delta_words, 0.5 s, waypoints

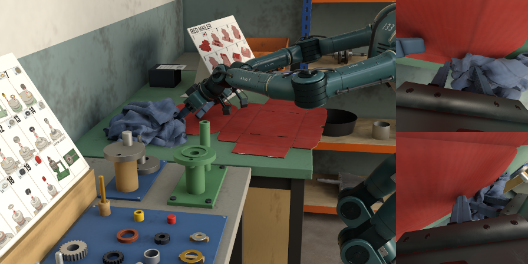R -10 502 1538, -69 58 -43, 24 -38 -89, 0. L -71 485 1475, -67 68 29, -39 1 -92, 50. Base. Camera 523, -1 34 94, 100 3 0

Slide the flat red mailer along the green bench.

R down 6 tipright 1 open 1 L right 24 up 34 near 22 ccw 1 B500500500
